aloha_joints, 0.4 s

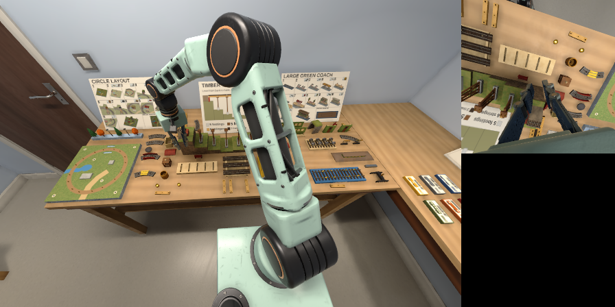R joints -18 40 27 87 -20 56 19, 481 331 159, 1 2 -100, -51 86 1, 24. Torso joints 430. Base. Camera -6 130 699, 61 -4 -79, -6 -100 0
[-0.314, 0.701, 0.464, 1.519, -0.344, 0.983, 0.337, 0.18, 0.430, 0.000, 0.000, 0.000]

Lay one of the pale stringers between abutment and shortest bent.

[-0.383, 0.695, 0.545, 1.630, -0.423, 0.920, 0.151, 0.18, 0.430, 0.000, 0.000, 0.000]
